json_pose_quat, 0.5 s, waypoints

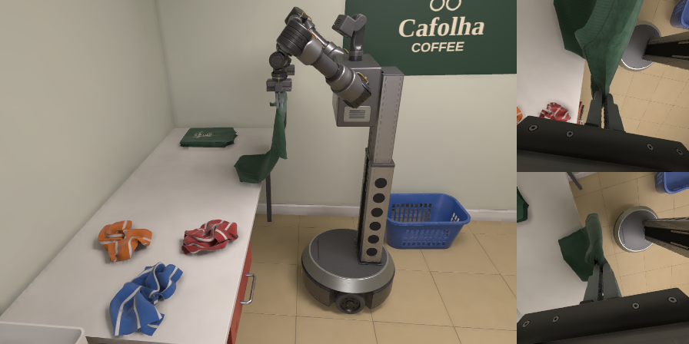R 391 -137 1233, 1 0 -100, -100 1 -1, 4. L 393 175 1233, 0 0 -100, -100 1 0, 6. Base. Camera 273 1774 1723, 13 -88 -46, -99 -12 -4
{"right": {"position": [0.391, -0.137, 1.233], "rotation": [0.001, -0.703, 0.712, -0.003], "gripper": 0.004}, "left": {"position": [0.393, 0.175, 1.233], "rotation": [0.001, 0.702, -0.712, 0.000], "gripper": 0.006}, "base": [0.000, 0.000, 0.000]}

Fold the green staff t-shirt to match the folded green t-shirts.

{"right": {"position": [0.394, -0.137, 1.231], "rotation": [0.000, -0.703, 0.711, -0.002], "gripper": 0.000}, "left": {"position": [0.396, 0.175, 1.231], "rotation": [0.002, 0.702, -0.712, -0.002], "gripper": 0.007}, "base": [-0.010, 0.000, 0.000]}
